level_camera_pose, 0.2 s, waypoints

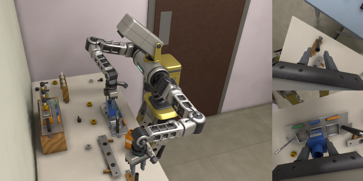R -116 1011 1346, -1 100 0, 33 0 -94, 48. L 41 989 824, 0 100 0, -82 0 -57, 42. Base. Camera 1983, 2 56 83, 100 -3 0
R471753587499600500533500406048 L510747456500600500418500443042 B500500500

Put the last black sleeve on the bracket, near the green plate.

R471755587499600500533500406043 L510750456500600500418500443042
